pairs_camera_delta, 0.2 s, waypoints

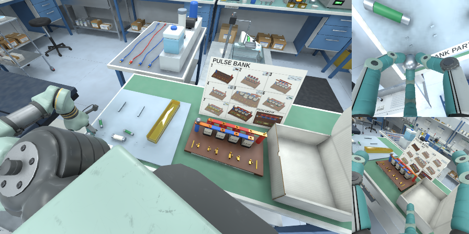R 376 227 207, -33 -66 68, 94 -18 29, 142, tips 0 -82 147, 71 41 147, -71 41 147. L -420 82 708, 0 63 78, 98 16 -14, 21, tips 0 18 146, 15 -9 146, -17 -10 146. Base. Head 39 51. Camera 636, 0 -63 -78

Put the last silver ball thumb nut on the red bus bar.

R: position x=+0 y=+0 z=+0 | L: position x=+3 y=-10 z=-13 rotation rx=-0.1 ry=-1.0 rz=-0.5 grip=-15 thumb thumb_x=+0 thumb_y=-10 thumb_z=-4 index index_x=-11 index_y=+7 index_z=-6 middle middle_x=+10 middle_y=+6 middle_z=-5 | base forward=+0 left=+0 turn_left=+0.0
